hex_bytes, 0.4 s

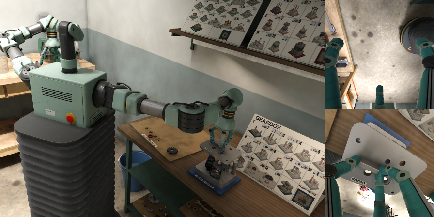R 329 659 1001, -2 100 -4, 68 -2 -73, 24, tips 0 -49 146, 4 3 146, -5 3 146. L -654 521 1629, 0 100 0, 95 0 -32, 142, tips 0 82 147, 71 -41 147, -71 -41 147. Base. Camera 842, 4 44 90, 100 -9 0

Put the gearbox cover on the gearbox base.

8077EA881800800800B24800800800800800800800800800800800800800800800000800800800800800800800800800800800800
